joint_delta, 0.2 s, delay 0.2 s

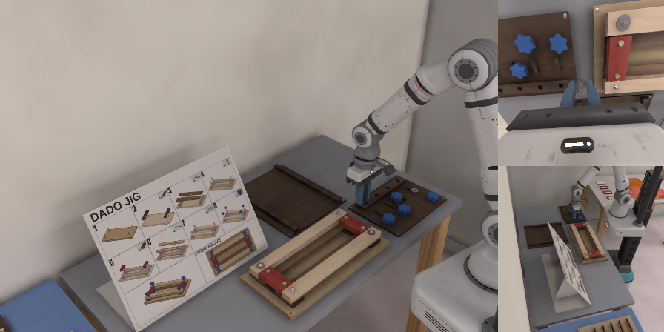R joints -16 18 124 -1 38 5, 460 114 935, 0 -1 -100, -20 98 -1, 20. Torso joints 492. Base. Camera -525 1032 1922, 73 -40 -55, -50 -87 -4

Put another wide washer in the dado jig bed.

R412537440506523583480 B500500500
